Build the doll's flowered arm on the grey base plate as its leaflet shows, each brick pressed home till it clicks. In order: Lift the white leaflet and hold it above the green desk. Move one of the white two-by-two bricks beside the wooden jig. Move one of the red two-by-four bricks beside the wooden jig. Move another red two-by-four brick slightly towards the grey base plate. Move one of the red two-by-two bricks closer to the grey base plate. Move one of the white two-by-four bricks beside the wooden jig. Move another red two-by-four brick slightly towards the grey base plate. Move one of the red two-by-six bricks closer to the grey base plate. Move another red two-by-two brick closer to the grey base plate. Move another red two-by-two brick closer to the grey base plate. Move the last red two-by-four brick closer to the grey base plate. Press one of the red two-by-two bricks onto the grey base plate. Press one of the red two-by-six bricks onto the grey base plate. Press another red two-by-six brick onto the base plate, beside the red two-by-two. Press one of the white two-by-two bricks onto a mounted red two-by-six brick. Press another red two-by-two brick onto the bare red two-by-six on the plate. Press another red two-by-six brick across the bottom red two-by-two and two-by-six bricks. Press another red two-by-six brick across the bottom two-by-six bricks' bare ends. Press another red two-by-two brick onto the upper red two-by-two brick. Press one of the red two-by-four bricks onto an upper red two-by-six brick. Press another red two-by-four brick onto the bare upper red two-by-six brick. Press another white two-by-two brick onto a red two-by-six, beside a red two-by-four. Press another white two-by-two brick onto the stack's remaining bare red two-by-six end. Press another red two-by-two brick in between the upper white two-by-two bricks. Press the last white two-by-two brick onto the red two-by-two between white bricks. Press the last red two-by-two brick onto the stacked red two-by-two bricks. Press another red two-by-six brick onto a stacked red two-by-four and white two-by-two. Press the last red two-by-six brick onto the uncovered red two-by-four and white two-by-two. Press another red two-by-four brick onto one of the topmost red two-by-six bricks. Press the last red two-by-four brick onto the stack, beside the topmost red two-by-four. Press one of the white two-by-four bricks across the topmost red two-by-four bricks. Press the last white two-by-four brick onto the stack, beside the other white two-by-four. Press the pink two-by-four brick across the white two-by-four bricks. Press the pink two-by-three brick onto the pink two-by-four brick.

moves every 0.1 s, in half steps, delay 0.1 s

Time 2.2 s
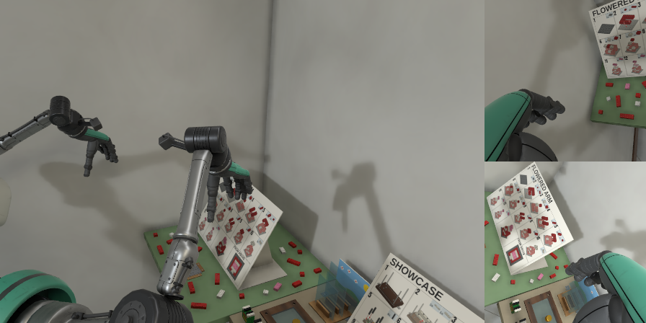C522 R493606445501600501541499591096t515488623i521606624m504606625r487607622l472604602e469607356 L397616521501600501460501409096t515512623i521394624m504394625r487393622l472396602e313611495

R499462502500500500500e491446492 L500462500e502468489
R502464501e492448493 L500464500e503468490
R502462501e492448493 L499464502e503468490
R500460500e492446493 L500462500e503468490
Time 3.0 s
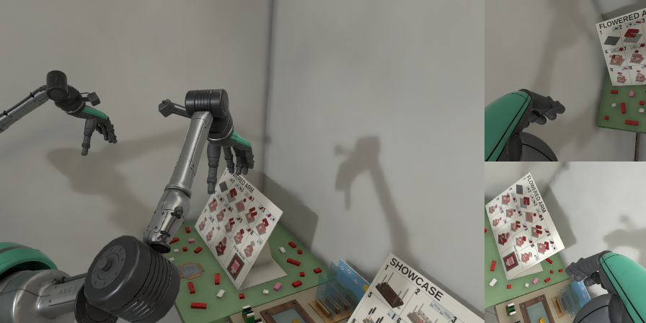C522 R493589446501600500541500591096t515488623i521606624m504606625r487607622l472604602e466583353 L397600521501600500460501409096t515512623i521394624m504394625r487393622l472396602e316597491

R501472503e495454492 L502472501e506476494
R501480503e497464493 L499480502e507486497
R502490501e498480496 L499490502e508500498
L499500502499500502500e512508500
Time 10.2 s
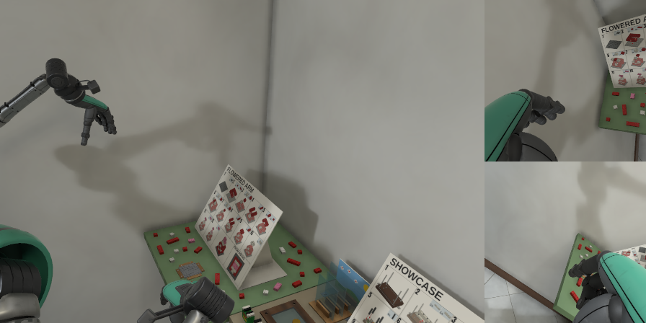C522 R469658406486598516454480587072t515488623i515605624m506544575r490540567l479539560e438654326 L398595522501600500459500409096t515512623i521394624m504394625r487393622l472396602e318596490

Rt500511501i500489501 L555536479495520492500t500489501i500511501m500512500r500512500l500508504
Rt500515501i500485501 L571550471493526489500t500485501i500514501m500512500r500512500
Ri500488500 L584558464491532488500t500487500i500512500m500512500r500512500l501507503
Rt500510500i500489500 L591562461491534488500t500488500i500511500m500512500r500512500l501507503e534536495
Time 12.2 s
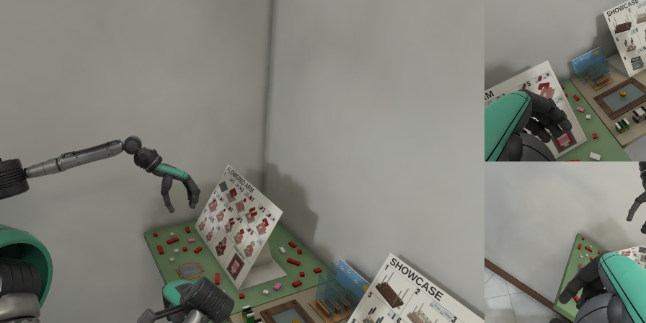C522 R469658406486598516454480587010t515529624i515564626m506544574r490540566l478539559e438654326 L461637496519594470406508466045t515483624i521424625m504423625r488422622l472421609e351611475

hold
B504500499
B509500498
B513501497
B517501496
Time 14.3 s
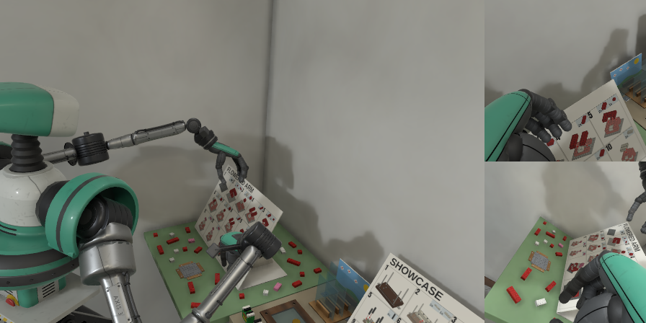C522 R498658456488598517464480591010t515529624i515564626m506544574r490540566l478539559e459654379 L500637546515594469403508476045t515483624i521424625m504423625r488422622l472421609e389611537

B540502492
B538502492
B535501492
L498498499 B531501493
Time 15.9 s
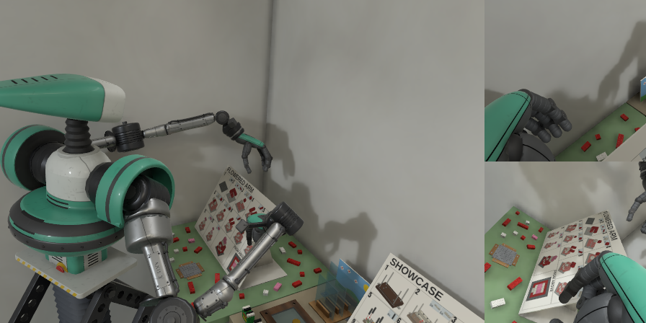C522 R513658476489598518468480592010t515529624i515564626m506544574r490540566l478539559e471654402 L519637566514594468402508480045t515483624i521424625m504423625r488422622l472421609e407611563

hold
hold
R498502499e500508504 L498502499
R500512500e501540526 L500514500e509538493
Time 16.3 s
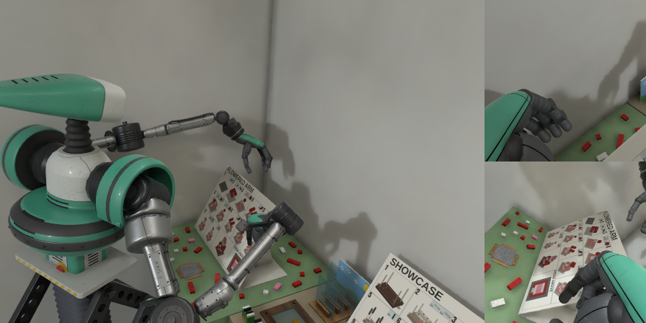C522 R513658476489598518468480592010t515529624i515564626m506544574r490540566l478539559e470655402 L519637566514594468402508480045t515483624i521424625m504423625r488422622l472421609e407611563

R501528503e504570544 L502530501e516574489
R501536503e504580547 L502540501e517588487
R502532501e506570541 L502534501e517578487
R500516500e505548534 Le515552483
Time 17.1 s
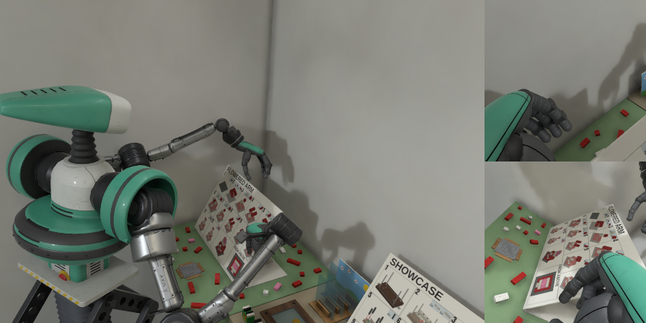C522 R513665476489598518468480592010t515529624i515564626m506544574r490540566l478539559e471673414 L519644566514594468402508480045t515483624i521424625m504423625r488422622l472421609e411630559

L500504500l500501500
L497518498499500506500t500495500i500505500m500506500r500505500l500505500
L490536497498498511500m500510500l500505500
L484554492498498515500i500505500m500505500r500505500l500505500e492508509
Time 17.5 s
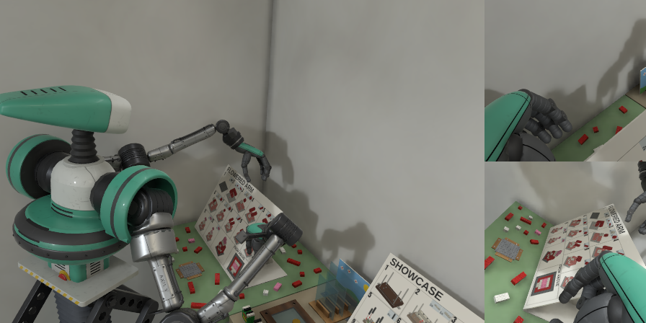C522 R513666477489598518468480593010t515529624i515564626m506544574r490540566l478539559e471673414 L518648566510594467402504480037t515480624i521427625m504428625r488426622l472425609e411631559

L480564490496498519500t500497500i500505500m500504500r500505500l500505500e489504514
L483554494495498516500t500497500i500504500r500505500e490500513
L488540497497498512500t500497500i500503500l500503500e496498507
L494518499t500499500i500501500m500499500e499496502
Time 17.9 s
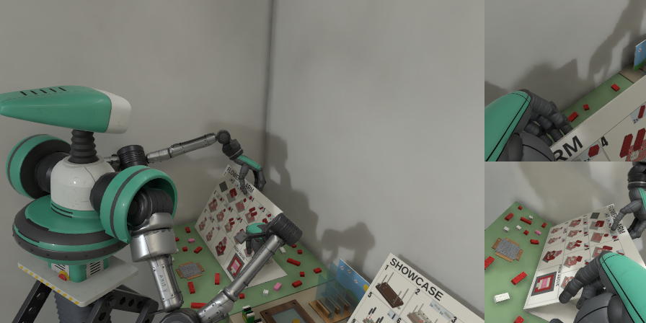C522 R513666477489598518468480593010t515529624i515564626m506544574r490540566l478539559e471673414 L514660564500594465403492478029t515476624i521432625m504432625r488432622l472429609e409632562

L497506498t500492499i500505499m500502500e501498503
Lt500499500i500501500m500501500
Lt500494499i500503499m500502499
Lt500502500i500501500m500502500r500503500l500503500
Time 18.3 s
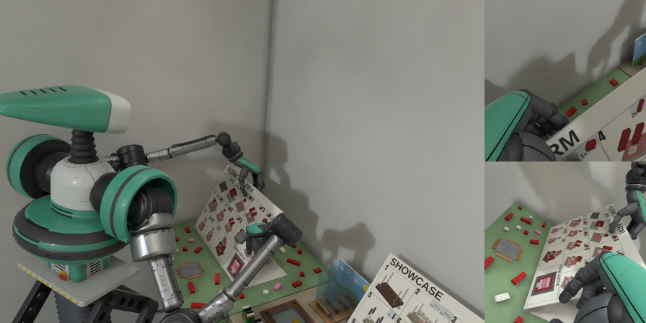C522 R513666476489598518468480593010t515529624i515564626m506544574r490540566l478539559e471672414 L514661564500594465403492478022t516472624i521435625m504434625r488432622l472430609e409631562

L500500500499500502500i500503500m500504500r500505500l500505500
Lt499503501r500505500l500505500
L500498500i500503501m500504501r500505500l500505500
Li500503500m500504500r500505500l500505500
Li500505500m500505500r500505500l500505500
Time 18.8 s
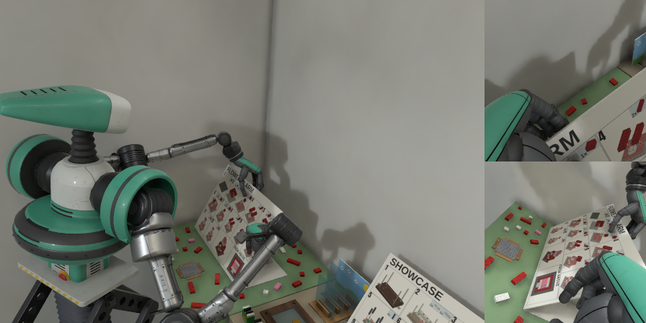C522 R513666476489598518468480593010t515529624i515564626m506544574r490540566l478539559e471672414 L514661564499594465403491478022t515475625i521438626m504438626r488439622l472437609e410631562

Li500505500m500506500r500505500l500505500
Li500505500m500505500r500505500l501505500
Li500505500m500505500r500505500l501505500
Li500505500m500505500r500505500l500505500
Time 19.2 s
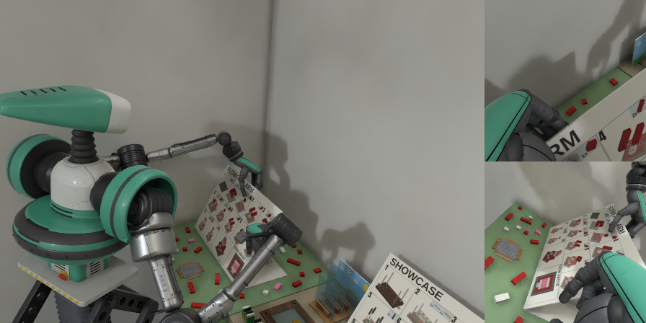C522 R513666476489598518468480593010t515529624i515564626m506544574r490540566l478539559e471672414 L514661564499594465403491478016t515475625i521444625m504445625r488445622l472443609e410631562

Lt500495500i500502500m500501500l500503500
Lt501486497i500505498m500502498
Lt500495500i500502500m500502500
Lt501492498i500503499m500502499r500503500l500503500
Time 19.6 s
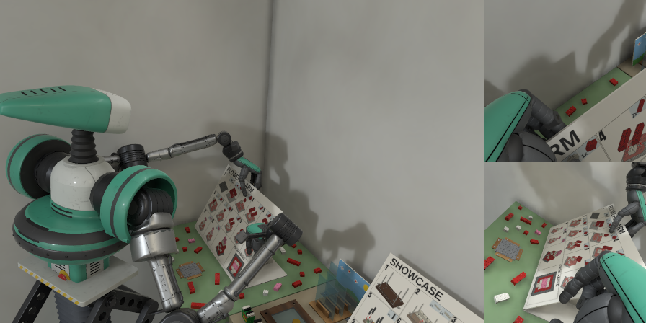C522 R513666476489598518468480593010t515529624i515564626m506544574r490540566l478539559e471672414 L514661564499594465403491478005t515468624i521449625m504448624r488449622l472447609e410631562

Lt501484495i499509496m500504498r500504500l500504500
L498498499t502476491i499514493m500505497
L490488494499500506500e498484508
L478476489496500514500t502477490i498516492m500503498e498466511
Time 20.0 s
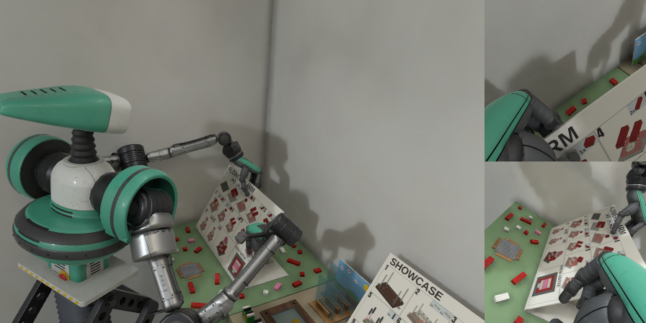C522 R513666476489598518468480593010t515529624i515564626m506544574r490540566l478539559e471673414 L514661564498593464403490478000t516464623i523449625m504452623r488453622l472451609e409630562

L464460483496500523500t501475489i496518491m501504498e501452510
L453448477493502531500t502473487i496519490m501505497e501442503
L454434475493502526500t504472487i499521490m501509496e500434504
L461420479495500520500i499519491r501506497e493428503
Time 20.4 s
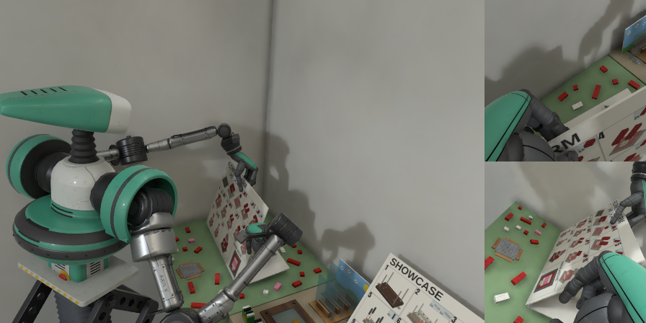C522 R513666477489598518468480593010t515529624i515564626m506544574r490540566l478539559e471673414 L505652560482590461406472479000t514464623i521451624m505451623r487452622l472451609e409619564

L471410487e492424502
L481406493499500502500e487424499
L487404494t505470486i498517492e487424490
Re502500501 L487404494500500496500e489426487
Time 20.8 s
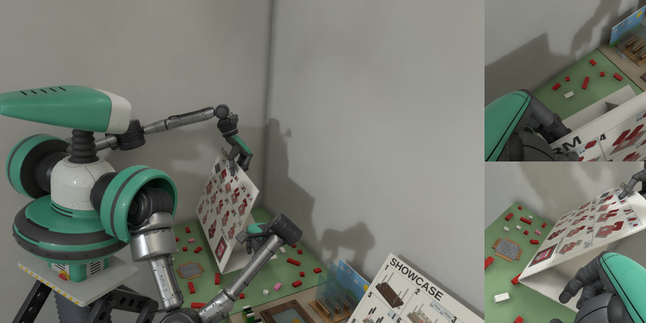C522 R513666477489598518468480593010t515529624i515564626m506544574r490540566l478539559e471672414 L500634557477589460408467479000t515464623i521451625m505453623r487455621l472451609e407603564

L485404493i498519491r501502499e486432485
L484406495501500494500e486436485
L485406493502500492500e487446483
L484404495502500489500e488456486
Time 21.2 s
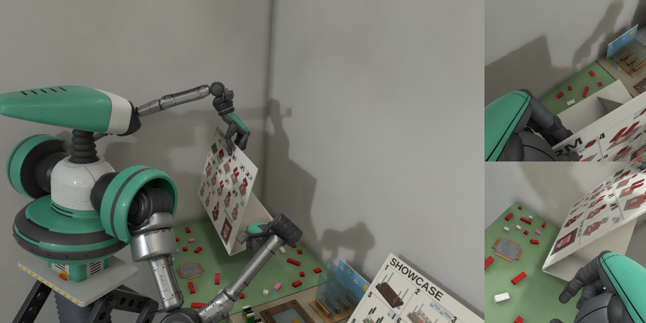C522 R513666476489598518468480593010t515529624i515564626m506544574r490540566l478539559e471673414 L497614556481590461407471479000t515464623i521452625m504453623r488454621l472451609e403590561

L487404494502500485500e487460490
L490406497504500481500e480458490
L490406497505500480500e477456488
L490404497503500479500e478460487
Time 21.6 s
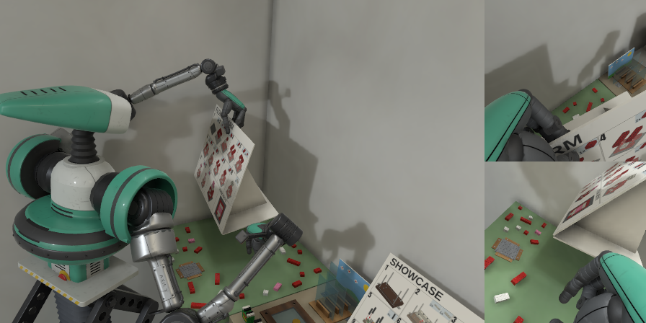C522 R513666477489598518468480593010t515529624i515564626m506544574r490540566l478539559e471673414 L495594555492593463404483479000t515464623i521452625m504453624r488454621l472451609e399581559

L489406496504500477500
L488406497506500475500
L484406495506500475500e471464490
L484406495506500475500e472462485
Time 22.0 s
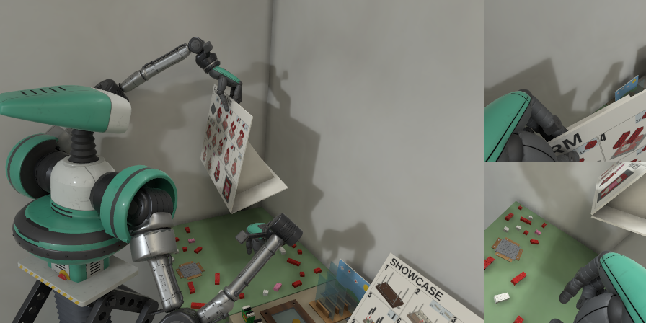C522 R513666476489598518468480593010t515529624i515564626m506544574r490540566l478539559e471672414 L493574554508594467402500478000t515464623i521451625m504453624r488454621l472451609e394573557

L481408493506500475500e474468489
L480414490504500477500i498519490m501509495e477476491
L484430492504500481500e482482491
L489448496503500488500e489488491
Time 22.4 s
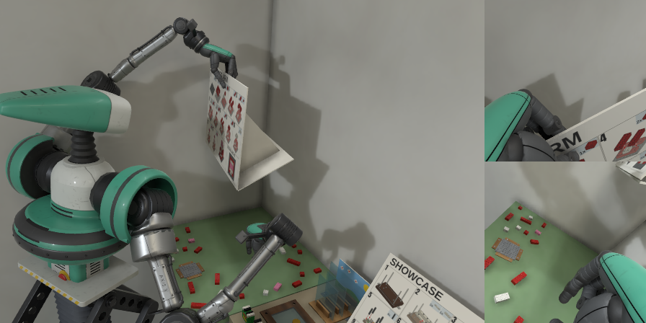C522 R513666476489598518468480593010t515529624i515564626m506544574r490540566l478539559e471673414 L490556553524592470404518479000t515464623i521451625m502453623r488454621l472451609e389568555

L494472499500500493500e493492496
L498490499e496498500
Le499502502
hold
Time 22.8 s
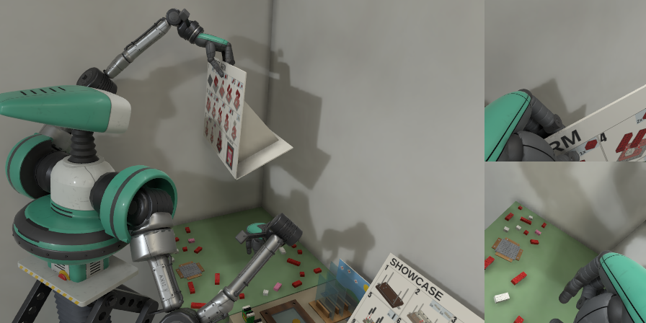C522 R513666476489598518468480593010t515529624i515564626m506544574r490540566l478539559e471672414 L489551552528591471405522479000t515464623i521451625m503453624r488455621l472451609e388567554

Lr500501499
R500500500500502500500
R511508504504512500500e487500490 L498498499501500498500
R523516512512524500500e473500484
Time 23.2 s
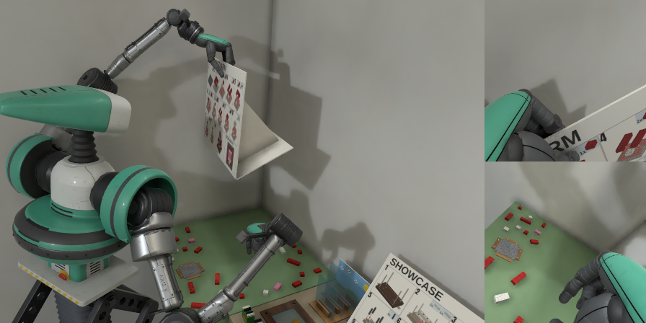C522 R513666477489598518468480593010t515529624i515564626m506544574r490540566l478539559e471672414 L489551552528591470405522479000t515464623i521451625m503453624r488454621l472451609e389567554

R534526518518536501500e458514496 Lm503509494r500501500
R539532521521546501500
R542534523522550502500
R544534524522550502500
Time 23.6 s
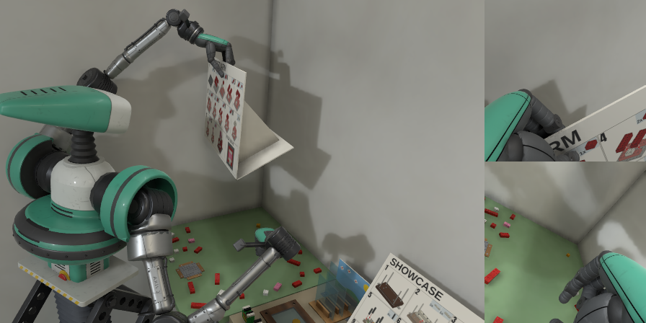C522 R521672481495594533496467594010t515529624i515564626m506544574r490540566l478539559e460677415 L489551552528591471405523479000t515464623i521451625m503453623r488454621l472451609e388567555

R544534524521548501500
R541532525519546500500
R533526520517538499500e453518523 Lt503471487i498520489m503510493
R524518514514528499500e464504502
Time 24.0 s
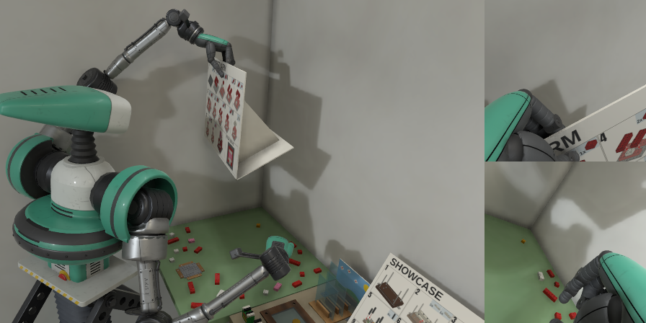C522 R530679487507589546527454585010t515529624i515564626m506544574r490540566l478539559e450683421 L489551552528591471405523479000t515464623i521451625m503454623r488454621l472451609e388567555

R512510507507516500500e480498495
Re489500498
R500500500501502498500
hold
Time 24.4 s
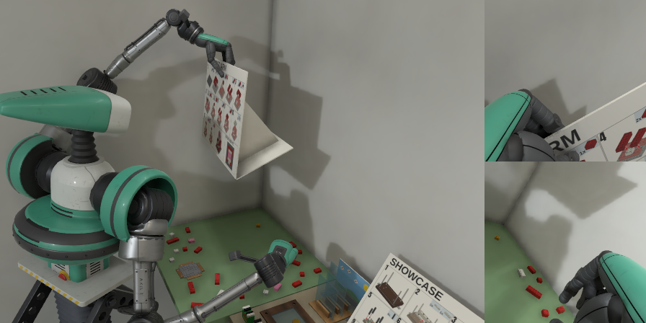C522 R533681488512586549535450579010t515529624i515564626m506544574r490540566l478539559e447683421 L489551552528591471405523479000t515464623i520451625m503453623r488455621l472451609e388567555

R499500502498500499500
R494516510490496501500
R490536520482494503500
R484566535466490505500
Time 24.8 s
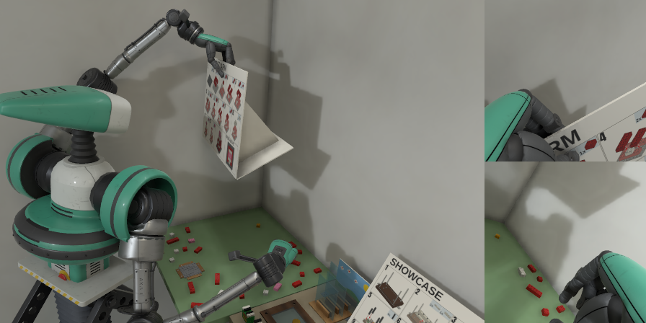C522 R532684490511589545534454582010t515529624i515564626m506544574r490540566l478539559e449682420 L489551552528591471405523479000t515464623i520451625m503453623r488455621l472451609e388567555

R478588545456486506500
R477598547452484506500
R481594540454486507500
R487572525465490504500
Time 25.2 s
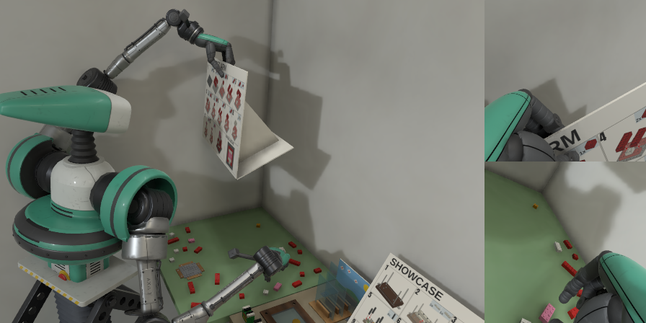C522 R528703497503599516527484595010t515529624i515564626m506544574r490540566l478539559e459680418 L489551552528591471405523479000t515464623i520451625m503453623r488455621l472451609e388567555

R494546513477492503500 Lt502472487m502511492r500499500
R498522503
Lr501503498
R498498499500500500500
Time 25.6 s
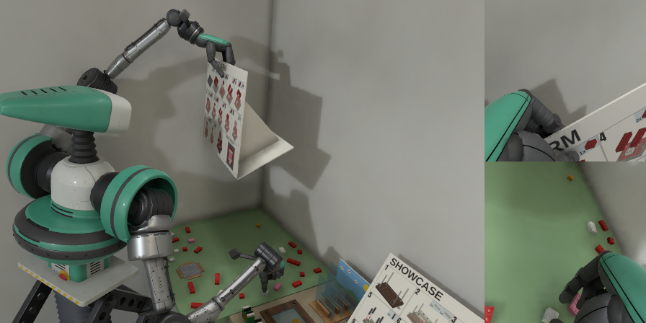C522 R527712499501600501522499597010t515529624i515564626m506544574r490540566l478539559e463679419 L489551552528591471405523479000t515464623i520451625m504453623r488454621l472451609e388567555

hold
hold
R500500500 Li498521489m501511493r500501500
hold
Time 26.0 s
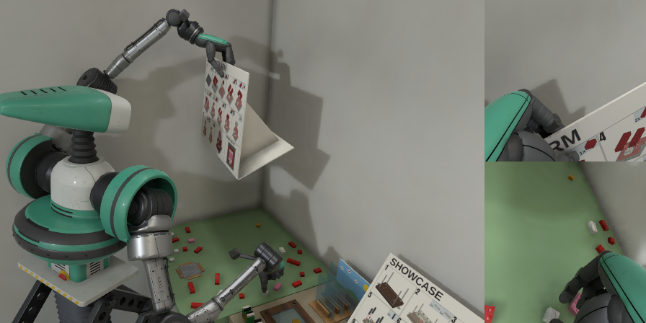C522 R526712499501600501522499598010t515529624i515564626m506544574r490540566l478539559e463679419 L489551552528591471405523479000t515464623i520451625m504453623r488455620l472451609e388567555

R500504500
R500512500502502501500
R500518500
R498522499
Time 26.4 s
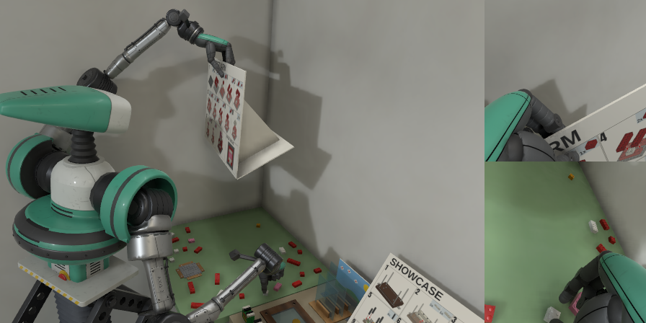C522 R527714499500600502523498597010t515529624i515564626m506544574r490540566l478539559e462679419 L489551552528591471405523479000t515464623i521451625m504453623r488455621l472451609e388567555

R498520499
R500514500
R500506500
hold
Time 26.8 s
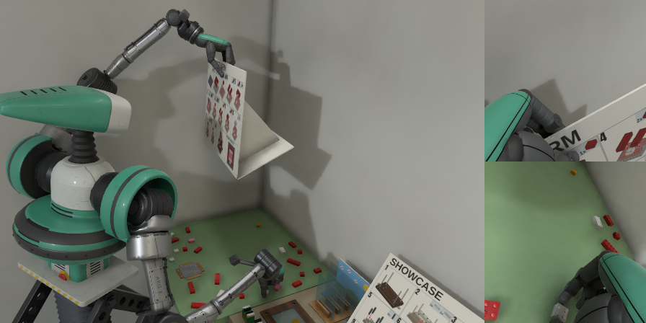C522 R527717499500600502523498597010t515529624i515564626m506544574r490540566l478539559e461680419 L489551552528591471405523479000t515464623i521451625m504453623r488455621l472451609e388567555

hold
Rt500502500i500497500
R500502500t500504500i500494500
hold
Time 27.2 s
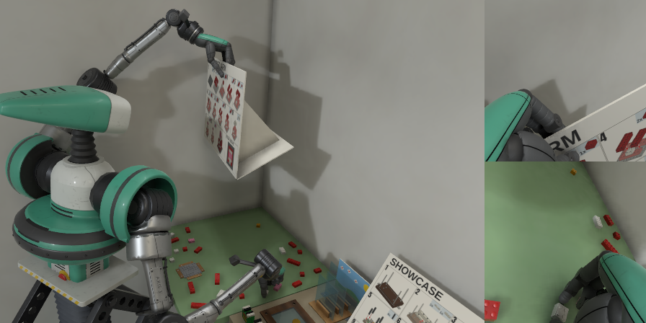C522 R527717499500600502523498597009t515529624i515563626m506544574r490540566l478539559e461680419 L489551552528591471405523479000t515464623i521451625m504453623r488455621l472451609e388567555

Rt500505500i501494500
Rt500502500i500497500
Rt500504499i501495498r500500499
Rt501509497i502491496m500500497r500500497l501500498
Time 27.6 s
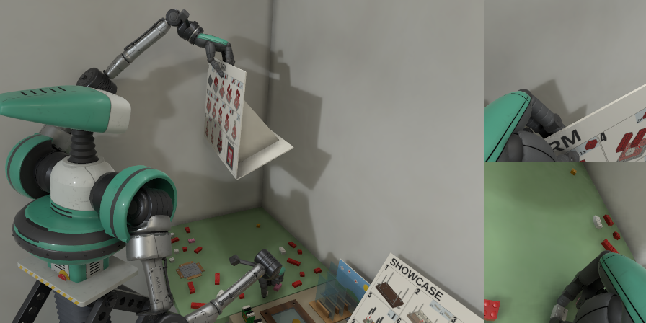C522 R527717499500600502523498597006t515531625i516559626m506544574r490540566l478539559e462680419 L489551552528591471405523479000t515464623i521451625m504453623r488455621l472451609e388567555

Rt501513496i502489496
Rm500500497r500500497l501500497
Rt501512497m500500497r500500497
R499498502m500500497r500500497l500500498 Lt502473488m501512492r501502498
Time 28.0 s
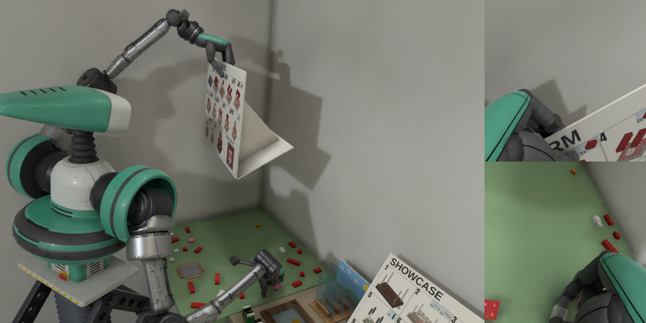C522 R527717499500600502523498597004t515532624i516558625m506544571r490540563l479539557e462680419 L489551552528591471405523479000t515464623i521451625m504453623r488455621l472451609e388567555

R497484501500498500500m500500497r500500497l500500498
R490466501500494500500
R460458509500482500500m500500497r500501497l500501498
R425464516500470500500 Lr500501500
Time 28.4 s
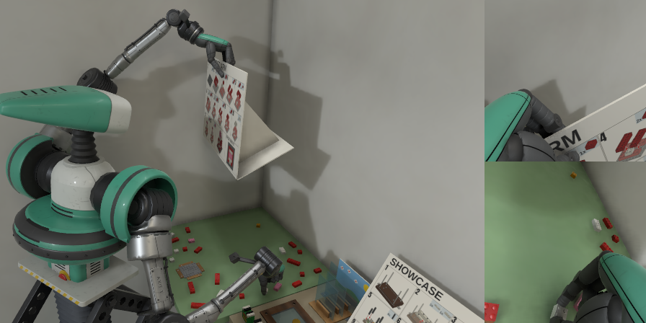C522 R525713500500600502520498598004t515532624i516558625m506544568r490540560l479540554e462678418 L489551552528591471405523479000t515464623i521451625m504454623r488455620l472451609e388567555

R399476521501462498500m500500497l500501498
R385488524500458500500m500500497r500501498l500501498e477494484
R380496526500456500500e479496488
R382502525500456500500
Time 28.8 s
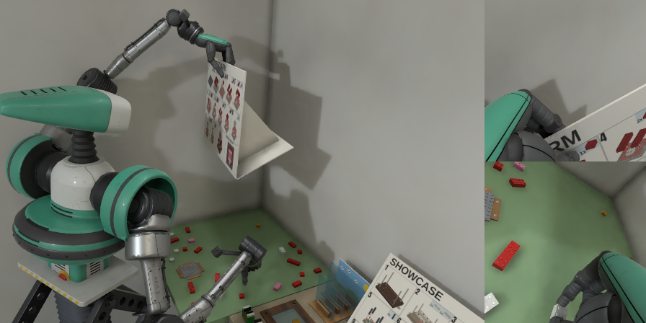C522 R503708504500600502492498600004t515532624i516558625m507544564r490541557l478541552e458677414 L489551552528591471405523479000t515464623i521451625m504453623r488455621l472451609e388567555

R392512524502458501500m500501499r499502499l500501499
R406522520501464503500
R435530515499472502500
R465532507500482500500
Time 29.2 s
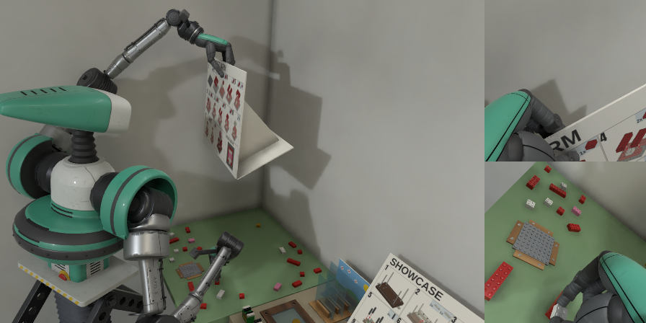C522 R482712509500600501464498593005t515532624i516558625m507545563r490543556l478542551e458676413 L489551552528591471405523479000t515464623i521451625m504453623r488455621l472451609e388567555

R486526503502488501500
R493518500502492501500
R499508502
R500504500 Lm501512491r500502499
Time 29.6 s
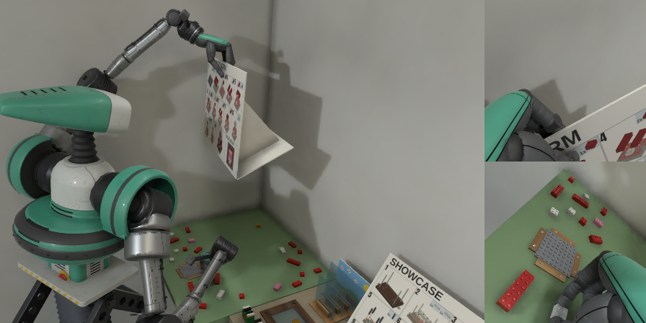C522 R479717510500600502456498590005t515532624i516558625m507545563r490543556l478542551e458676413 L489551552528591471405523479000t515464623i521451625m504453623r488455621l472451609e388567555

hold
hold
Rt502509498i501492498
Rt500503499i500497499
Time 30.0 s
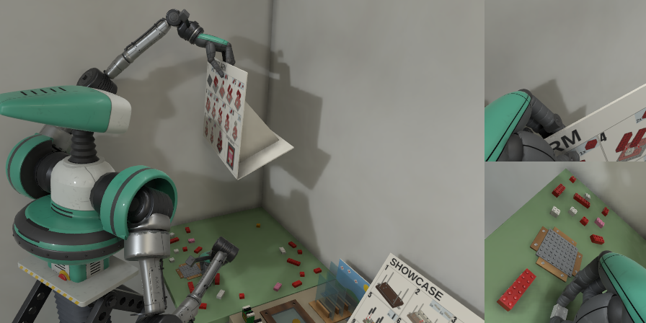C522 R479717510499600502456498590005t515532624i516558625m507545563r490543556l478542551e458676413 L489551552528591471405523479000t515464623i521451625m504454623r488455621l472451609e388567555

R500498500t500499500i500500499
Rt500498500i500501500
Rt500498500i500502500
Rt500498500i500502500
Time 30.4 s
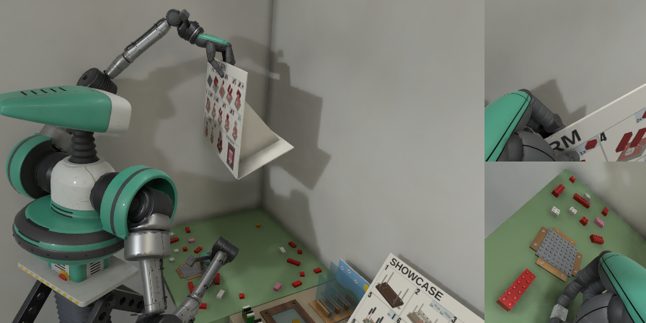C522 R479717510499600502456498590008t515530624i516560626m507545563r490543556l478542551e458676413 L489551552528591471405523479000t515464623i521451625m504454623r488455621l472451609e388567555

Rt500497500i500503500
Rt500499500i499504500m500500502r500499502l500499501
Rm500499507r500498506l501498505
Rt500501500m500499505r500499505l501497505 Lt502473489i497522488m501513491
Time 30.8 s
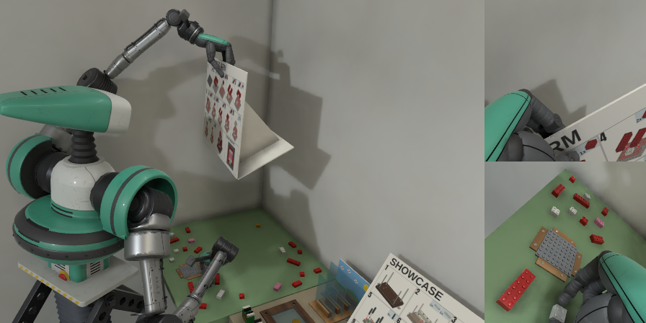C522 R479717510499600502456498590012t515528624i515563626m507545564r490542557l478542551e458676413 L489551552528591471405523479000t515464623i521451625m504454623r488455621l472451609e388567555

Ri500501500m500497505r500499503l500499504
R498498499m500498504r500500502l500500503
R498496499r500500502
R501482498r500500502
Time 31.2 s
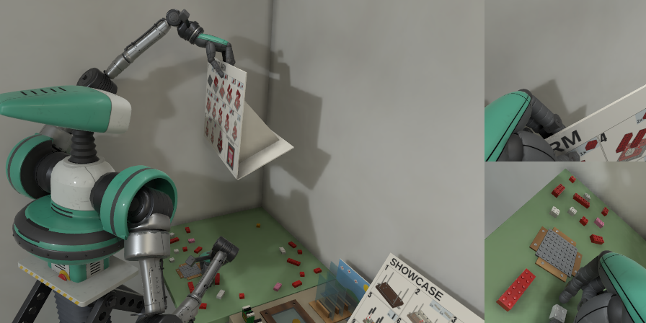C522 R479717510499600502456498590010t515528624i515565626m507542571r490541562l478540557e458676413 L489551552528591471405523479000t515465624i521452625m504454623r488455621l472451609e388567555

R507466500m500501502r500500502l501500501
R539458500500496500500r500500502e532504517
R572462501499494502500r500500502l500500501
R601476503499494502500m499501501l500499501
